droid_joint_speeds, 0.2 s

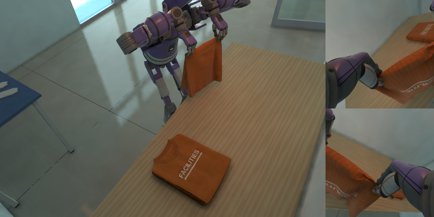R joints 152 48 -82 133 -87 94 -97, 386 -104 373, 0 0 -100, 100 3 0, 3, tips 21 31 125, 21 50 126, 3 47 125, -12 47 121. L joints 142 45 -71 133 90 -104 88, 385 107 372, 1 0 -100, -100 -3 -1, 3, tips 12 -33 125, 22 -50 126, 5 -51 126, -13 -49 123. Torso joints 415. Base. Camera 1236 -794 1134, -59 32 -74, 57 82 -10

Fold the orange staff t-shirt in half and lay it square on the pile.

[0.00, -0.01, 0.00, 0.00, 0.00, 0.00, 0.01, 1.00, 0.000, 0.000, 0.000, 0.000, 0.000, 0.000, 0.000, 0.000, 0.000, 0.000, 0.000, 0.000, 0.00, 0.01, 0.00, 0.00, 0.00, 0.00, -0.01, 1.00, 0.000, 0.000, 0.000, 0.000, 0.000, 0.000, 0.000, 0.000, 0.000, 0.000, 0.000, 0.000, 0.000, 0.005, -0.027, 0.02]
